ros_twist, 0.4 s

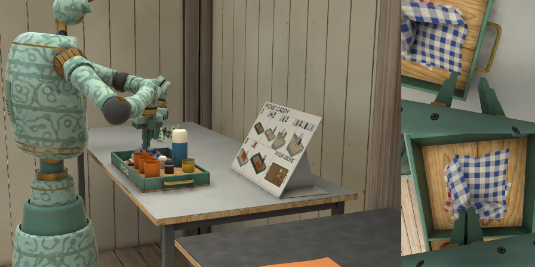R 336 -245 103, -2 16 -99, 99 17 0, 2. L 410 -108 104, -16 -7 -98, -3 100 -7, 36. Base. Camera -256 -2318 556, 36 91 -19, 93 -37 0

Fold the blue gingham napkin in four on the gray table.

right_twist: {linear: {x: -0.015, y: -0.028, z: -0.003}, angular: {x: 0.09, y: 0.01, z: -0.31}}
right_gripper: {position: 0.001}
left_twist: {linear: {x: 0.014, y: -0.071, z: -0.046}, angular: {x: 0.01, y: 0.00, z: -0.01}}
left_gripper: {position: 0.036}
cmd_vel: {linear: {x: 0.000, y: 0.000}, angular: {z: 0.000}}
